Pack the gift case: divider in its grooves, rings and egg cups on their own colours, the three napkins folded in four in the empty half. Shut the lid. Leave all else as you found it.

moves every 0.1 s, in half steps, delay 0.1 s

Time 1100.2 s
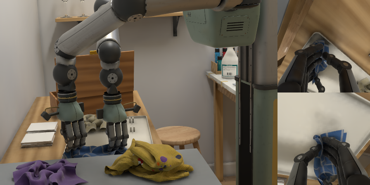C512 R477621602501600498545498411000t500486646i523504646m500504648r477502647e473508666 L441612588500600500437500578000t500505642i523490647m500489646r477490647e497503555

Rt500509497i500498499m500494498r500496499
Rt500514494i500496497m500490496r500493497
Rt500518492i500493497m500489495r500491496
Rr500492496
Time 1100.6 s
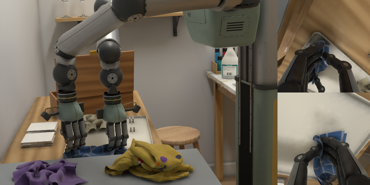C512 R477621602501600498545498411000t500487645i523501645m500505648r477500646e473508666 L441612588500600500437500578000t500505642i523490647m500489646r477490647e497503555

hold
Rm500488495
hold
hold
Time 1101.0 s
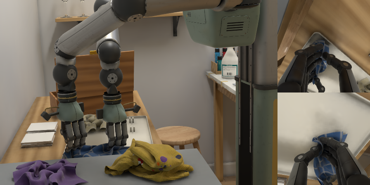C512 R477621602501600498545498411000t500488645i523499644m500505647r477497645e473508666 L441612588500600500437500578000t500505642i523490647m500489646r477490647e497503555

hold
hold
R504498503 L501494502
R503492505 L501488502
R502482508 L503478501
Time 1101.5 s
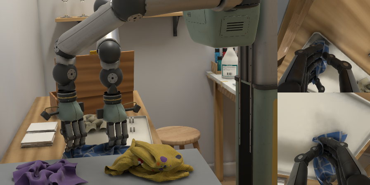C512 R477620602501600498545498411000t500488645i523498644m500506648r477495644e473508666 L441612588500600500437500578000t500505642i523490647m500489646r477490647e497502555

R503470510503500501500 L503470501
R503464510m500486494 L503464501
R504464512503498501500 L504464503
R503462519501494502500 L508460502
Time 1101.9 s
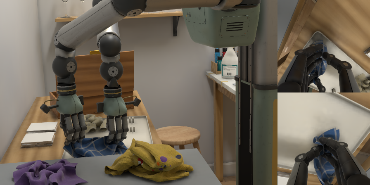C512 R477614604501600499546499411000t500489645i523497644m500507648r477494643e472505668 L441605588500600500438500578000t500505642i523490647m500489646r477490647e497499553

R507460521500490500500e491466516 L514456504
R510456527500484500500 L515450503
R509454529500482500500 L519450506
R509456529500482500500 L521456505500496500500
